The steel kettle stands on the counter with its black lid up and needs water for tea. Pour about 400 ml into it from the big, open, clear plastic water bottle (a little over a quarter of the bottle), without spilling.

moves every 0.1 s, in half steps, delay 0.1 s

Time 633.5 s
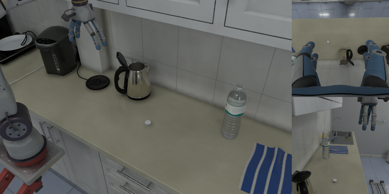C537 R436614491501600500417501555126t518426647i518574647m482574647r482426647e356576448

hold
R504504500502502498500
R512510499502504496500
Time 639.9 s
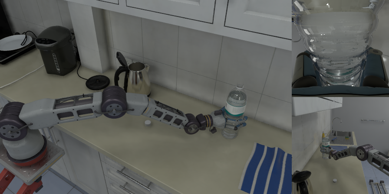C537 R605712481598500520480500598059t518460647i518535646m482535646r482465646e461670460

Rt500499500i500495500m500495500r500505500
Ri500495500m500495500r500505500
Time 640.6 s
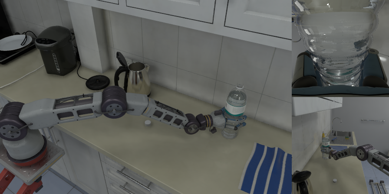C537 R605712481598500520480500598046t518463646i518526646m482527645r482473645e461670460

Rm500470488r500530488
Ri500472489m500474491r500528490
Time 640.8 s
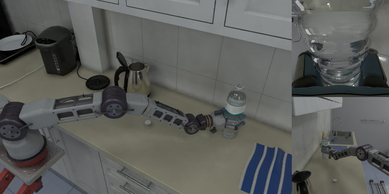C537 R606712481598500520480500598035t518469645i518520643m482521643r482478643e461670460

Rt500518496m500477492
hold
hold
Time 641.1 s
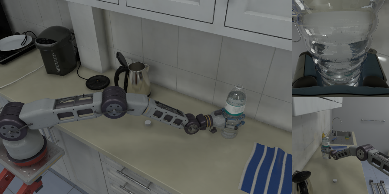C537 R605712481598500520480500598032t518471644i518519643m482519643r482480643e461670460

R500494500
R500484500
R496466504
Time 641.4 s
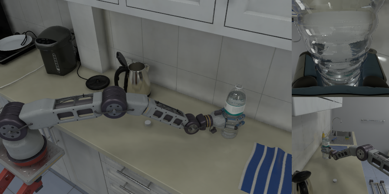C537 R605712481598500520480500598032t518471644i518519643m482519643r482480643e461670460

R491446509500498500500
R476428525500494498500i500476490m500476490r500524490
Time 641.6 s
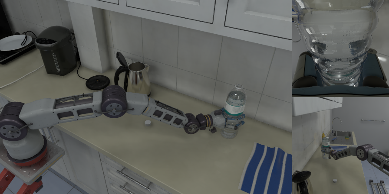C537 R605712481598501520480500598032t518471644i518519643m482519643r482480643e460668460

R460428538498490500500
R441442556492486501500
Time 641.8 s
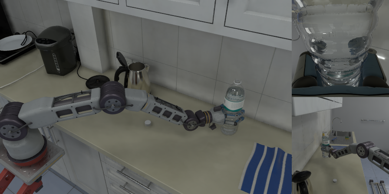C537 R603705483598499521479500598030t518472644i518518643m482519643r482481643e459662461

R430454566486482499500
R427474570477478496500
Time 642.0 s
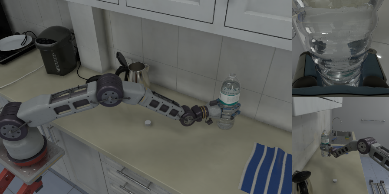C537 R598699488597498526475502597031t519472644i518518643m482518643r482481643e457653462

R427480570475474495500
R427484568475472495500
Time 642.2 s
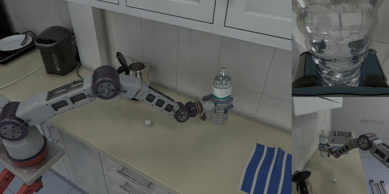C537 R590697495595498532468509594031t519472644i518519643m482519643r482481643e454645464

R425488570477470492500
R429490568477468490500
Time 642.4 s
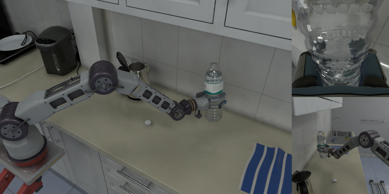C537 R582696502591499541460518590031t519472644i518519643m482519643r482481643e452640465

R432494565477468490500
R434492563479470490500
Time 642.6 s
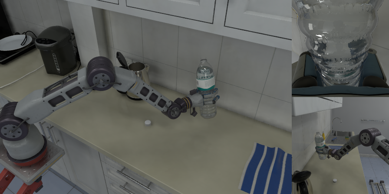C537 R575696510586498550452527583030t519472644i518519643m482519643r482481643e450637466

R432492563479470488500
R434494563478470486500
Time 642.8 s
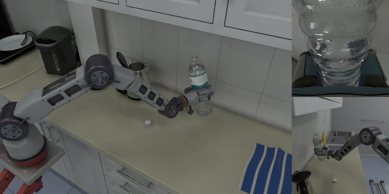C537 R570696514582499557447533578030t519472644i518519643m482519643r482481643e449634466

R436494561478470484500
R436496561478472482500
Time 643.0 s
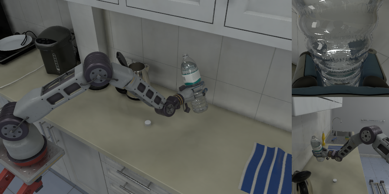C537 R561696523574498567440543568030t519472644i518519643m482519643r482481643e448633468

R434496563478474480500
R432494565478476480500
